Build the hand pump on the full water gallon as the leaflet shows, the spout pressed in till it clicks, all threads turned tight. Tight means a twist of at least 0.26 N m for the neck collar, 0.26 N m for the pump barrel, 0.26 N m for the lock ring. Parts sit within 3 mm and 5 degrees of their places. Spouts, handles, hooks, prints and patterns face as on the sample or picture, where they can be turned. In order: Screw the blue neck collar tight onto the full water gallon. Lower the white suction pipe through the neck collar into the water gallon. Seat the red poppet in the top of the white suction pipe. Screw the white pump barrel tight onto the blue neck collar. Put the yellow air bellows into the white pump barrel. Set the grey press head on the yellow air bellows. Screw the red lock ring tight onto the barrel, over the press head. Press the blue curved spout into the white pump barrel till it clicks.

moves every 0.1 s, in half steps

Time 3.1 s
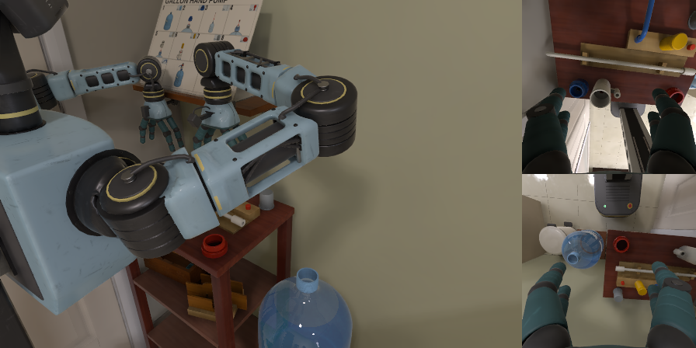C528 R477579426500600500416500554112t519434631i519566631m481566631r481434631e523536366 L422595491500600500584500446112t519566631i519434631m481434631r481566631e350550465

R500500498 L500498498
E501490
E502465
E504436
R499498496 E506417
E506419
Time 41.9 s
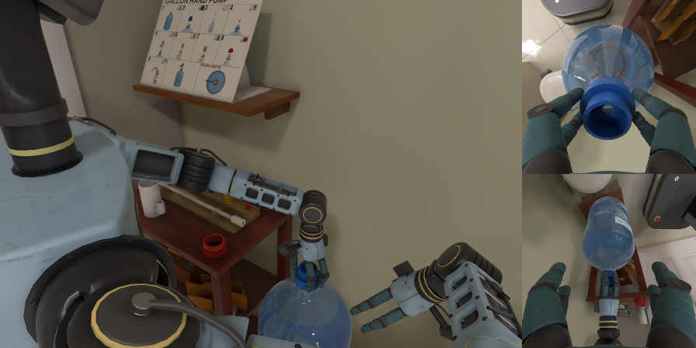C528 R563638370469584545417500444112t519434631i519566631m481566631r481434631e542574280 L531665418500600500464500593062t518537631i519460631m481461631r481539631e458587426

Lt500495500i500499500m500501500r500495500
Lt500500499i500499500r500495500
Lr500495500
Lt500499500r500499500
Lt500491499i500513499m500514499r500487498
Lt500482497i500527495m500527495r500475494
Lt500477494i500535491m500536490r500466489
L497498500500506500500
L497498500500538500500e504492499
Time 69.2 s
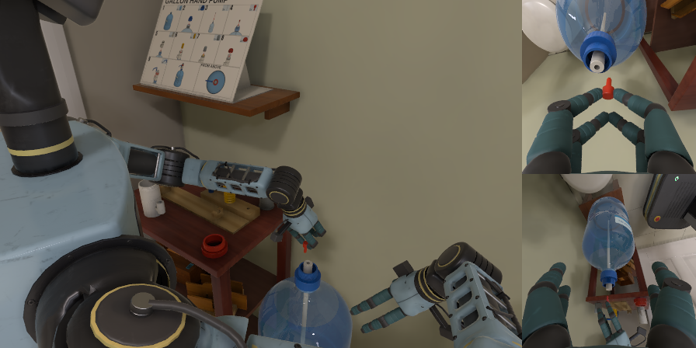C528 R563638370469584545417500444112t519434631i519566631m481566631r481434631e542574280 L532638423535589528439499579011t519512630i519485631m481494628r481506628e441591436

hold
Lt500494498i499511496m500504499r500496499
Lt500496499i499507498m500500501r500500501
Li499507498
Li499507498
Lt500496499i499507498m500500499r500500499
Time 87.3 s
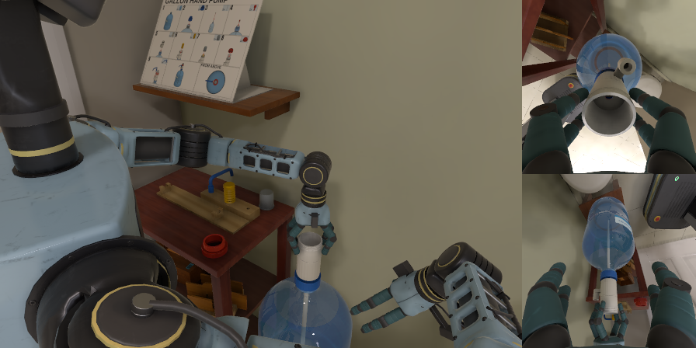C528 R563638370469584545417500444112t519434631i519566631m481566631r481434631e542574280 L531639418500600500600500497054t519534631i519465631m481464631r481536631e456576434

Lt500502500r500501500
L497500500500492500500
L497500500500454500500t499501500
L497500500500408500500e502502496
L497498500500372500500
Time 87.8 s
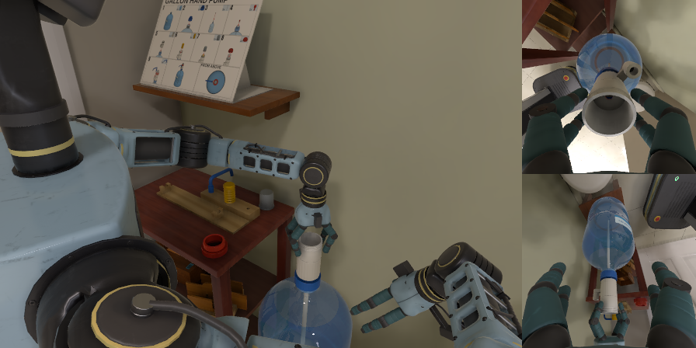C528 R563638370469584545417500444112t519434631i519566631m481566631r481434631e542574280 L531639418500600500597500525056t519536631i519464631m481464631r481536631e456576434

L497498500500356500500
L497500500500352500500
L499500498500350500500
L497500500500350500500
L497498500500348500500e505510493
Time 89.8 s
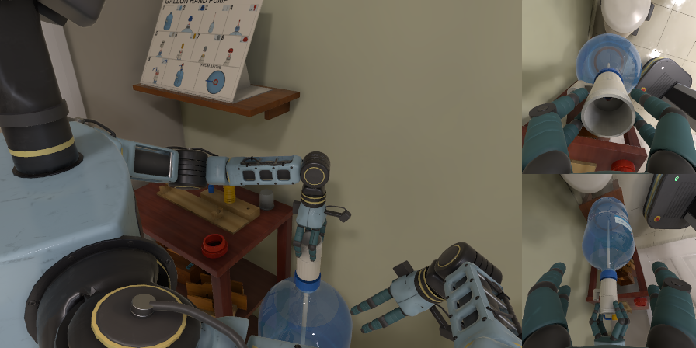C528 R563638370469584545417500444112t519434631i519566631m481566631r481434631e542574280 L531639418500600500469500405056t519536631i519464631m481464631r481536631e455589428

L497498500500350500500
L497500500500350500500e504516482
L497500500503350500500
L497500500503348500500
L497500500503356500500t500495500i500505500m500505500r500495500
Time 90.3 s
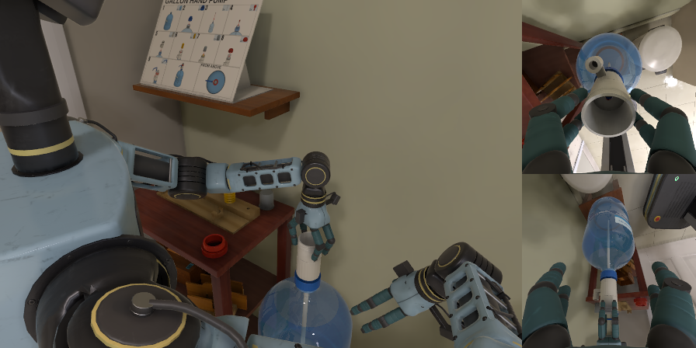C528 R563638370469584545417500444112t519434631i519566631m481566631r481434631e542574280 L531639418500600500567500425056t519536631i519464631m481464631r481536631e455593425

L497498500500394500500
L497498500500440500500t500495500i500505500m500505500r500495500
Lt500500501i500499500m500500501r500495500
Lt500497500i500506500m500506500r500495500
Lt500488497i500519496m500519496r500482496
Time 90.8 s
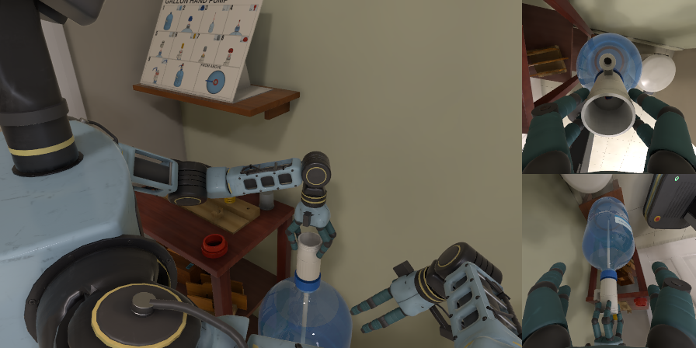C528 R563638370469584545417500444112t519434631i519566631m481566631r481434631e542574280 L531639418500600500589500454049t519533631i519467631m481467631r481532631e455595422

L496500498t500479494i500531490m500531490r500471491
Lt500478493i500534488m500533488r500468488
Lm500532489r500468489
Lt500480495
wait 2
L497498500500544500500
L497498500500590500500e501482517
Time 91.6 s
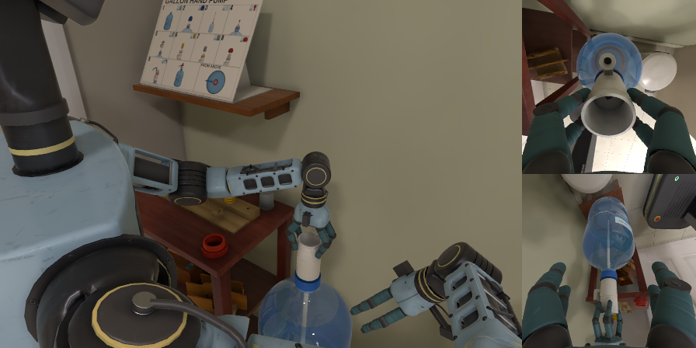C528 R563638370469584545417500444112t519434631i519566631m481566631r481434631e542574280 L531639418500600500584501445045t520530630i519469631m481469631r481530631e455595422

L497498500499628498500
L497498500499642498500
L497498500499646498500
L499498498499648498500
L499498498500648500500
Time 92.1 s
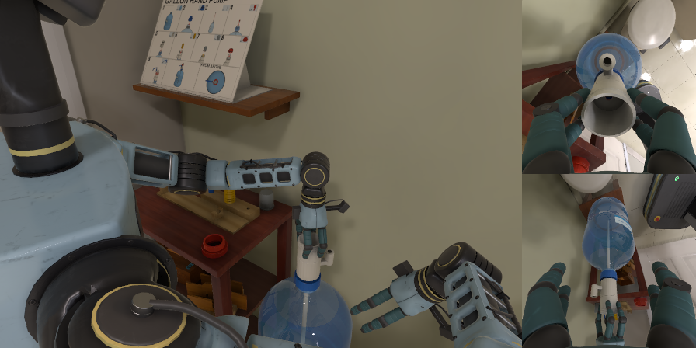C528 R563638370469584545417500444112t519434631i519566631m481566631r481434631e542574280 L531639418500600500502500400045t520530630i519469631m481469631r481530631e455591427

L499498498500648500500e504472518
L499498498497648500500
L499498498497648500500
L499498498497648500500
L499498498500648500500
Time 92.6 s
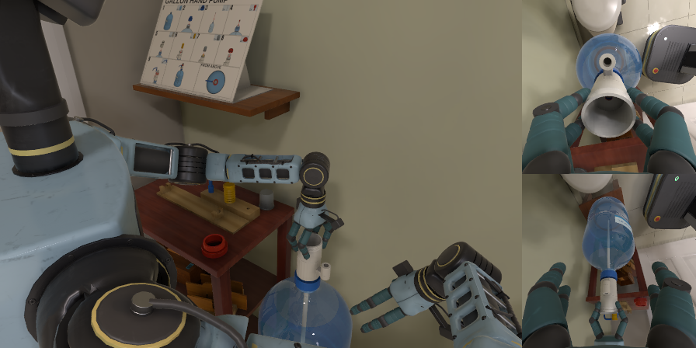C528 R562638370469584545417500444112t519434631i519566631m481566631r481434631e542574280 L531639418500600500416500446045t520530630i519469631m481469631r481530631e455586430

L498498497500648500500
L498498497500648500500
L498498497498648501500
L498498497498648501500e509478505
L498498497498648501500
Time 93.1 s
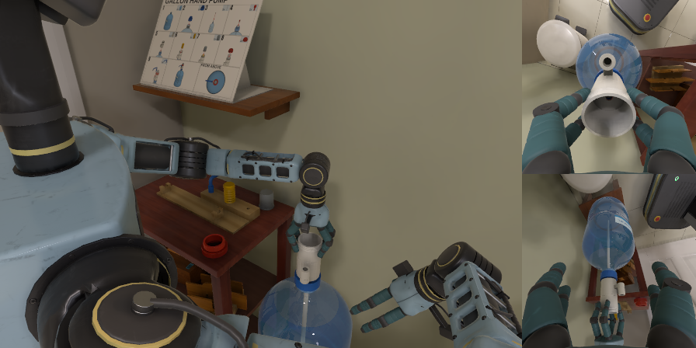C528 R563638370469584545417500444112t519434631i519566631m481566631r481434631e542574280 L531639418500600500410500544045t520530630i519469631m481469631r481530631e455583432

L498498497498648501500
L498498497500648500500
L498498497500648500500
L498498497500648500500
L498498497500648500500
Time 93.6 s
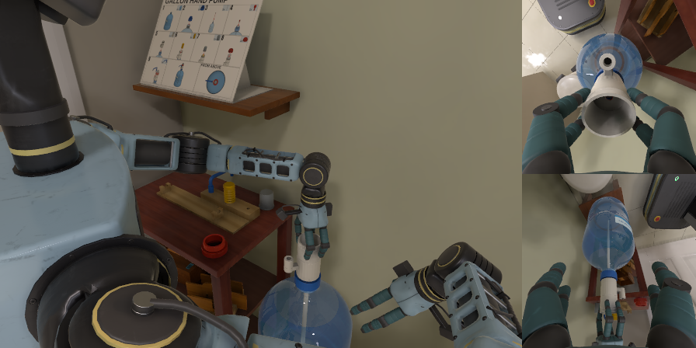C528 R563638370469584545417500444112t519434631i519566631m481566631r481434631e542574280 L531639418500600500480500598045t520530630i519469631m481469631r481530631e455580433

L498498497500648500500e508482501
L498498497500648500500t499480495i501533489m501531489r501469489
L498498497500648500500i501533489m501531489r501469489
L496498498500648500500i501533489m501531489r501469489
L496498498500648500500i501533489m501531489r501469489
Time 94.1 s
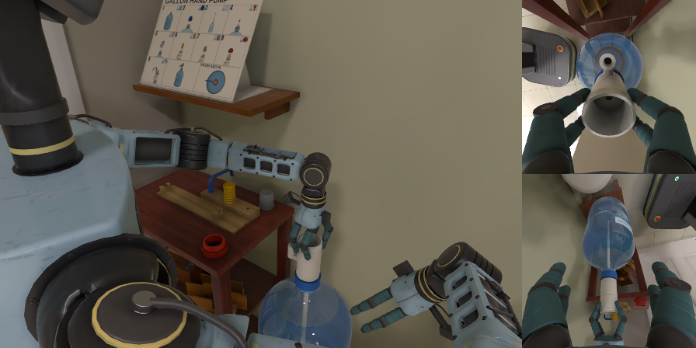C528 R563638370469584545417500444112t519434631i519566631m481566631r481434631e542574280 L531640418500600500579500561045t519530630i519469631m481470631r481530631e456577434

L496498498500640500500t499485497i501525493m501524493r501476493
L498498497500602500500t500495499i500509498m500508498r500492498
L499498498500558500500t500501500i500499500m500499500r500501500
Lt500503500i500497500m500497500r500503500
L497498500t500504500i500496500m500496500r500504500
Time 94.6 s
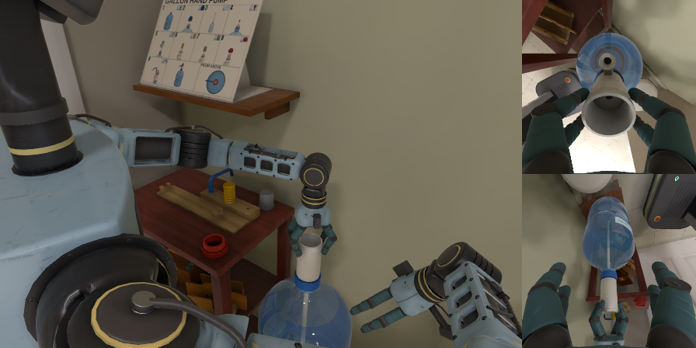C528 R562638370469584545417500444112t519434631i519566631m481566631r481434631e542574280 L531640418499600500599501510051t520533630i519466631m481467631r481533631e457576434

L497498500502502499500
Li500498500
Lm500498500r500502500
L497498500500494500500
L497498500500458500500t499501500e506498498
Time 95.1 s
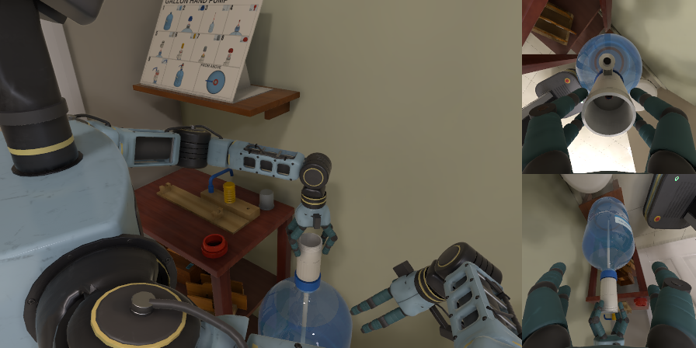C528 R563638370469584545417500444112t519434631i519566631m481566631r481434631e542574280 L531639418500600500599500511055t520536630i519464631m481464631r481536631e456576434

L497498500500418500500
L497500500500386500500
L497498500500370500500
L497500500500366500500t500500501
L499498498500364500500
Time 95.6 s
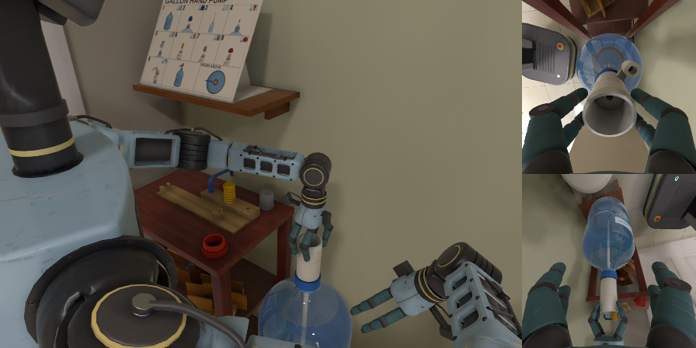C528 R563638370469584545417500444112t519434631i519566631m481566631r481434631e542574280 L531639418500600500562500578056t519537631i519464631m481464631r481536631e456578434

L497498500500364500500e501508494
L497500500500362500500
L497500500500364500500
L497500500500364500500
L497498500500364500500
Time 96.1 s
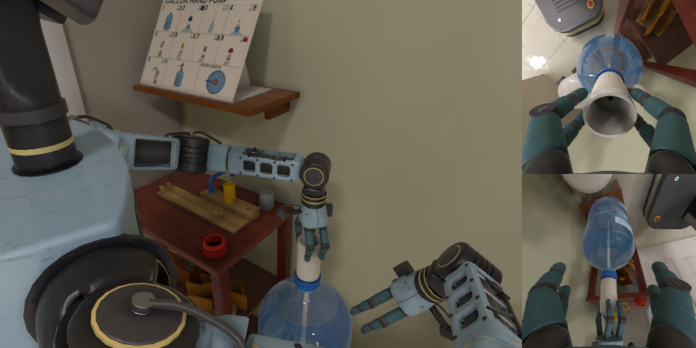C528 R563638370469584545417500444112t519434631i519566631m481566631r481434631e542574280 L531640418500600499474500596056t519536631i519464631m481464631r481536631e456580433

L497500500500364500500
L497498500500362500500e501510494
L497500500500362500500
L497498500501364502500
L497498500500364500500
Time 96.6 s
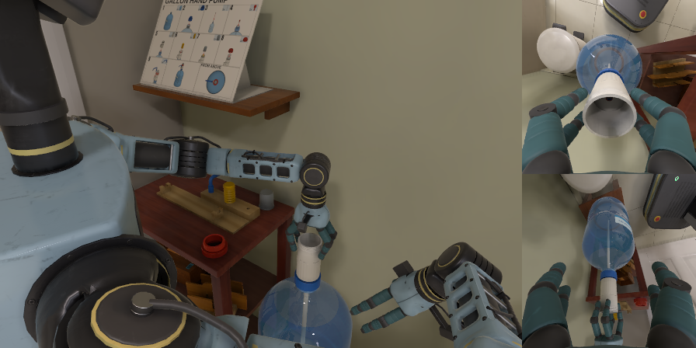C528 R563638370469584545417500444112t519434631i519566631m481566631r481434631e542574280 L531639418500600499406500535056t519536631i519464631m481464631r481536631e455583432

L497498500500364500500
L497500500502364499500
L497500500503364500500e503514490
L496500498501370502500
L499498498500404500500
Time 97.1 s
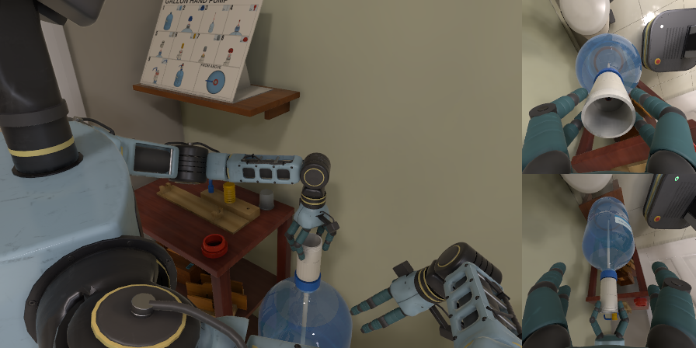C528 R563638370469584545417500444112t519434631i519566631m481566631r481434631e542574280 L531639418500600500415500447056t519536631i519464631m481464631r481536631e455586430

hold
hold
Lt500495500i500505501m500505501r500495501
Li500505501
Lt500495500i500505500m500505500r500495500
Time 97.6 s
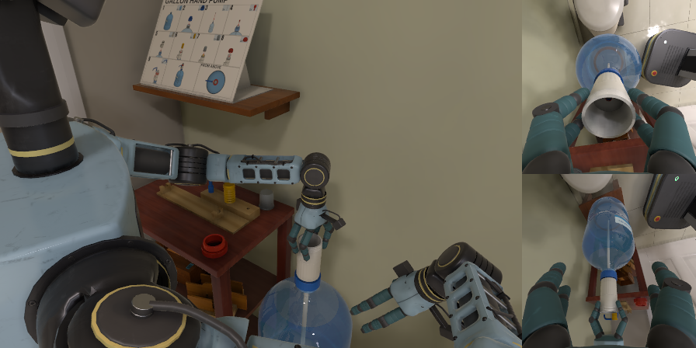C528 R563638370469584545417500444112t519434631i519566631m481566631r481434631e542574280 L531639418500600500425500434049t519532631i519467632m481466631r481533631e455587430

Lt500495500i500500499m500499500r500500499
Lt500496499i500508499m500508499r500493499
Lt500488497i500521495m500521495r500479495
Lt500480494i500533489m500533489r500468490
Lt500479494i500534488m500535488r500466489
L497498500500506500500
L497498500500540500500
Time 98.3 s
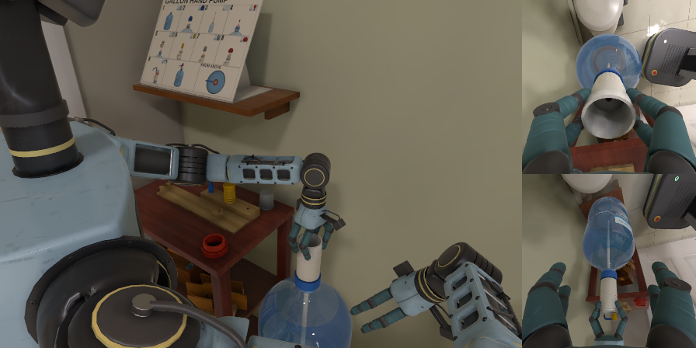C528 R563638370469584545417500444112t519434631i519566631m481566631r481434631e542574280 L531640418500600500423500436044t519530631i519469631m481468631r481531631e455587429

L497498500500580500500
L497498500499614498500
L497498500499628498500
L497498500499634498500e505478509
L497498500500634500500
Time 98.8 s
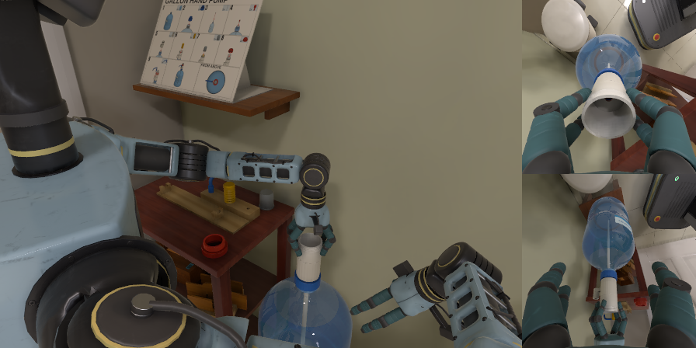C528 R562638370469584545417500444112t519434631i519566631m481566631r481434631e542574280 L531640418500600500400500508044t519530631i519469631m481468631r481531631e455585431

L497498500500636500500
L500498500500634500500
L500498500500634500500
L500498500499634498500
L499498498497636500500
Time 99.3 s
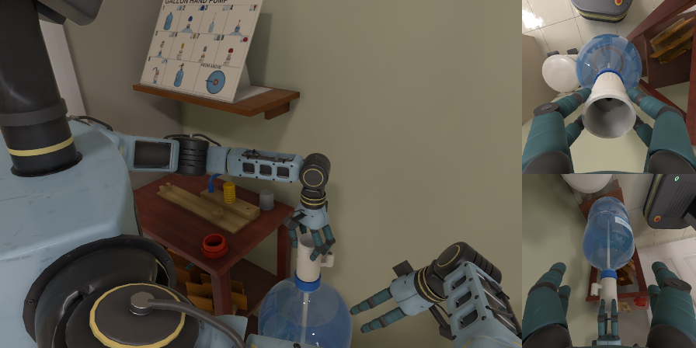C528 R562638370469584545417500444112t519434631i519566631m481566631r481434631e542574280 L531640418500600500446500584044t519530631i519470631m481468631r481532631e456581432

L499498498498636501500
L499498498500636500500
L500498497500634500500e507482502
L500498497499634498500
L500498497498630501500
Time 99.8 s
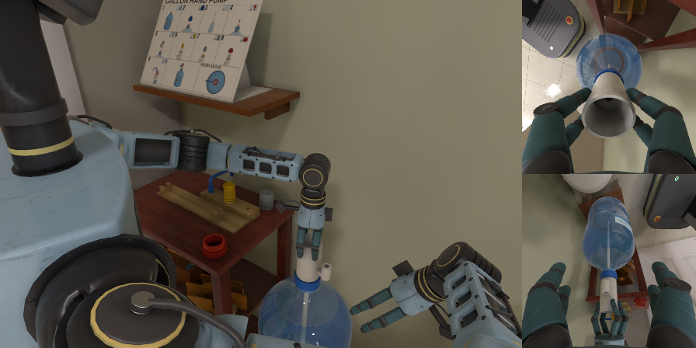C528 R562638370469584545417500444112t519434631i519566631m481566631r481434631e542574280 L531640418500600500535500594044t519530631i519469631m481468631r481532631e456579433

L500498497500610500500
L499498496500584500500
L499498496500562500500
L499498496498552501500
L499498496498548501500
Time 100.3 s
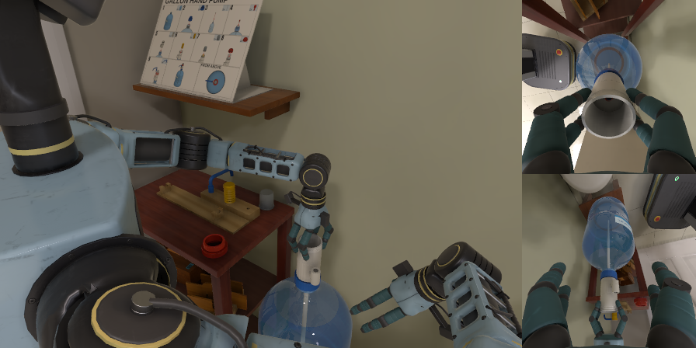C528 R562638370469584545417500444112t519434631i519566631m481566631r481434631e542574280 L531640418500600500578500562044t519530631i519469631m481468631r481532631e456577434

L499498496500548500500
L499498496500548500500
L499498496500546500500
L499498496500538500500
L499498496500530500500
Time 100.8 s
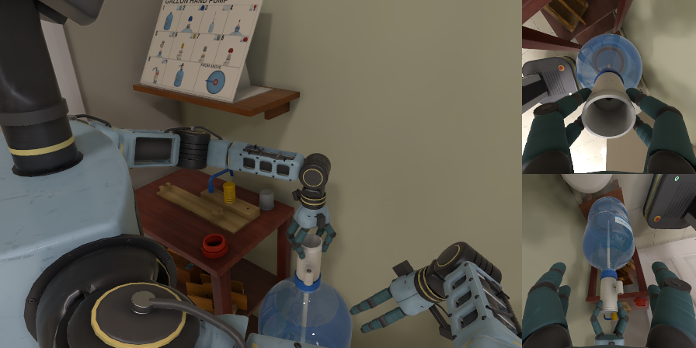C528 R562638370469584545417500444112t519434631i519566631m481566631r481434631e542574280 L531640418500600500593500537044t519529630i519469631m481469631r481532631e456577434

L498498494500522500500
L499498498500498500500
Lt498480494i501533488m501532488r501466488
hold
Li501532488m501532488r501467488
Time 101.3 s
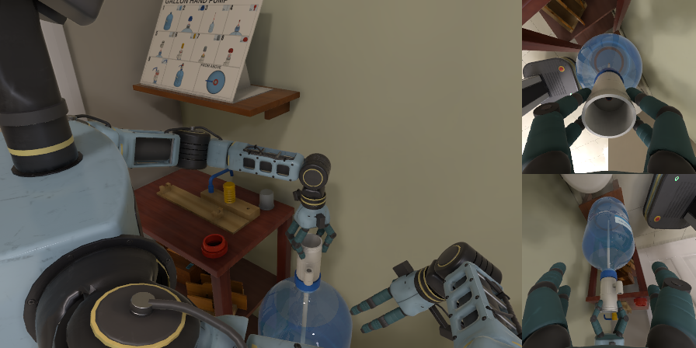C528 R562638370469584545417500444112t519434631i519566631m481566631r481434631e542574280 L531640418500600500593500536046t520530630i519468631m481468631r481532631e456577434

hold
Lt499485496i501525493m501525493r501475493
Lt500495499i500509498m500509498r500491498
Lt500501500i500499500m500499500r500501500
Lt500503500i500497500m500497500r500503500
Lt500505500i500496500m500496500r500505500
Lt499508500i500494500m500494500r500507500
Li500494500m500494500r500505500
Lt499503500i500497500m500497500r500502500
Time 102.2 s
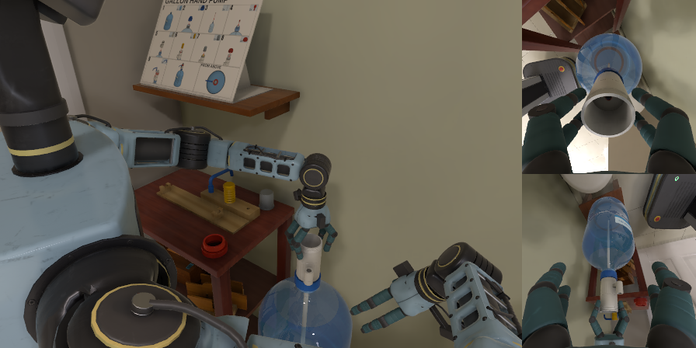C528 R563638370469584545417500444112t519434631i519566631m481566631r481434631e542574280 L531640418500600500593500536061t519538631i519461631m481461631r481539631e456577434

L497494500t499504500i500496500m500496500r500503500
L497472500i500498500
L494444502500496500500i500498500m500498500
L481420512498480497500
L464416526496458495500t500494500i500505500m500505500r500495500
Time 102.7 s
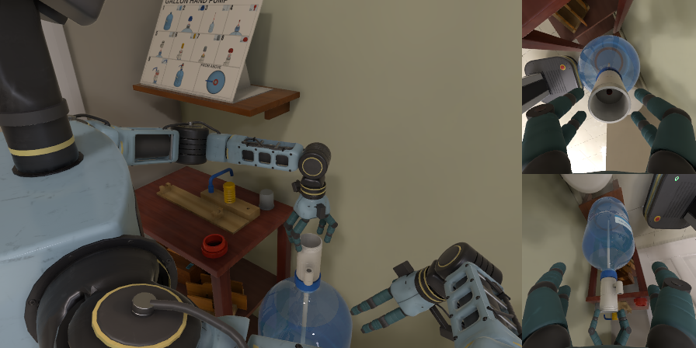C528 R563638370469584545417500444112t519434631i519566631m481566631r481434631e542574280 L530632419501600500591499541066t519541631i519459631m481459631r481541631e455575435

L439446545494426489500
L417486560492400486500i500505500m500505500r500495500
L401520572492382481500t500499500i500501500m500501500r500499500e372514560
L396532578494376479500t500494500i500509499m500509499r500491499
L394530583496378478500t500498500i500503500m500503500r500497500
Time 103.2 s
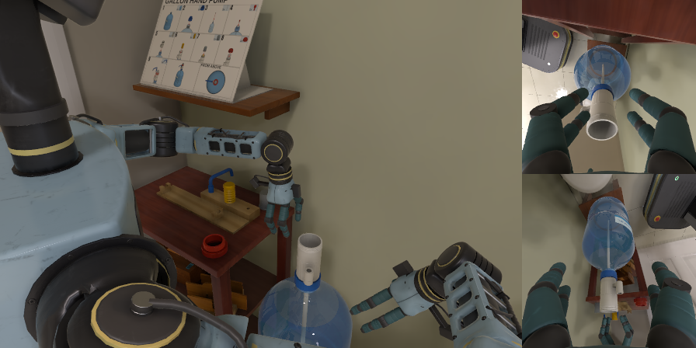C528 R562638370469584545417500444112t519434631i519566631m481566631r481434631e542574280 L516630430512599500550494586054t519535631i519465631m481465631r481535631e435575447

L397524586497382477500t500492499i500513498m500513498r500487498
L400512593499388473500t500501500i500499500m500499500r500501500
L402502602501392472500r500503501
L405488612503400468500m500495501
L407476618507406467500
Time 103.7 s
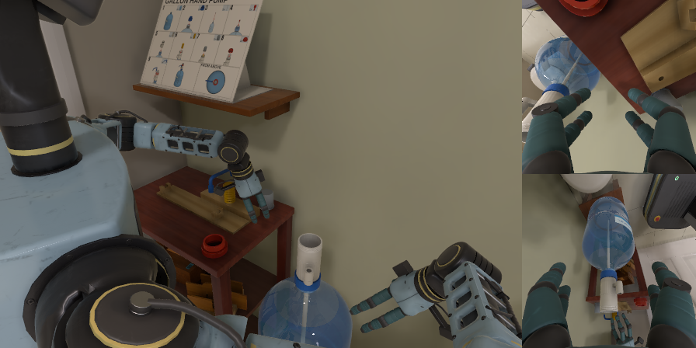C528 R562638370469584545417500444112t519434631i519566631m481566631r481434631e542574280 L495632452527595516468494594049t519533631i519468631m481467631r481533631e407572451

L409468624511412466500
L411464626516414465500
L412464625520416467500
L417464621522418470500
L429470601522430476500
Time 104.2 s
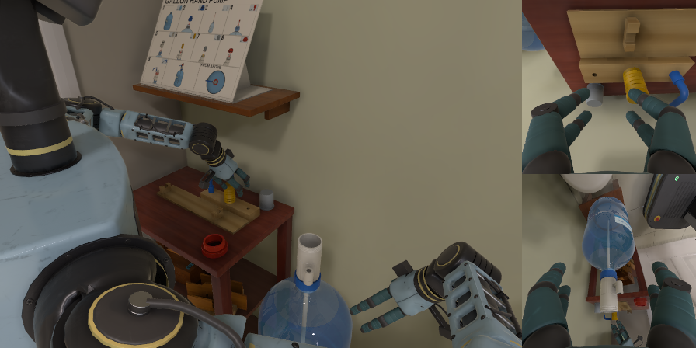C528 R562638370469584545417500444112t519434631i519566631m481566631r481434631e542574280 L478625478531585544420498560050t519533631i519467631m481467631r481533631e387561448

L445476579519444482500
L466486547513466490500
hold
L493496508
hold
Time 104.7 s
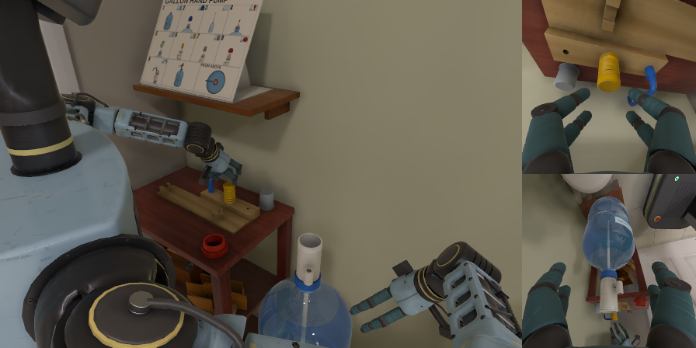C528 R562638370469584545417500444112t519434631i519566631m481566631r481434631e542574281 L472623486526579555410500543050t519533631i519467631m481467631r481533631e384559447

hold
hold
hold
hold
L501498494
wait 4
L503512508
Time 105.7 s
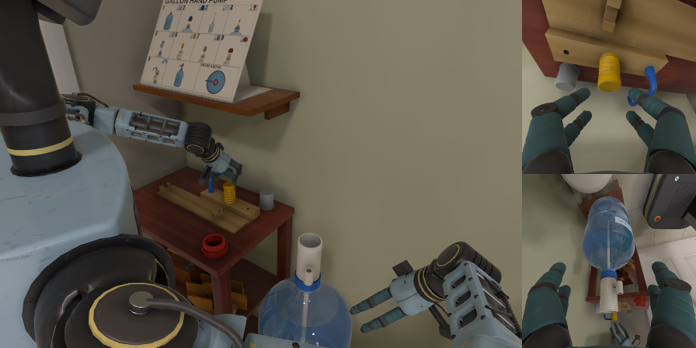C528 R562638370469584545417500444112t519434631i519566631m481566631r481434631e542574281 L473623486526580555410500543050t519533631i519467631m481467631r481533631e384559447

L507526515502498499500
L510538523
L510536523t500494501i500506501m500506500r500494500
L507526515t500499500i500502500m500502499r500498499
Lt500495499i500509499m500509498r500490498
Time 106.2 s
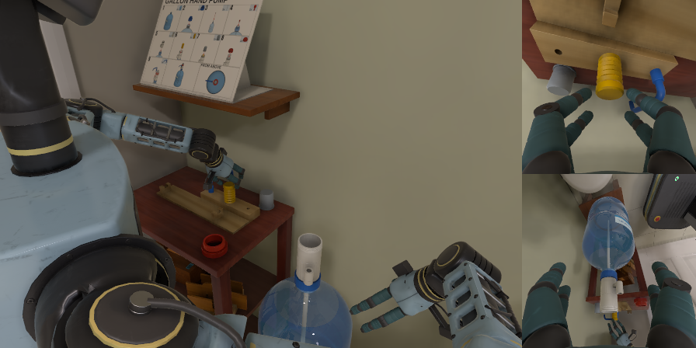C528 R562638370469584545417500444112t519434631i519566631m481566631r481434631e542574281 L474629490526579555409500542044t519530631i519470631m481470631r481530631e387563448

Lt500495500i500505500m500505500r500495500
Lr500496500
Lt500496501i500504501m500503501r500496501
Lt500499500i500501500m500501500r500499500
Lt500495499i500509498m500507499r500493499
Lt500490497i500516495m500514496r500486496
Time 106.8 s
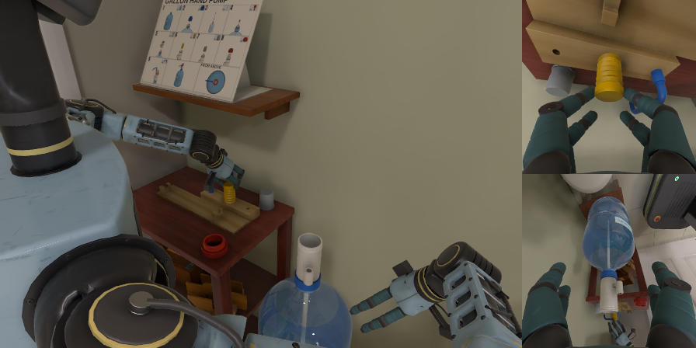C528 R562638370469584545417500444112t519434631i519566631m481566631r481434631e542574281 L474629490526579555409500542035t519526631i519474631m481476631r481523631e388563448

Lt500487496i500521493m500518494r500482494
Li500519493
L500488497t500485496i500522493m500509497r500491497
L500478497t500486496i500521493m500504499r500496499
L499470498t500487497i500519495m500500501r500500501
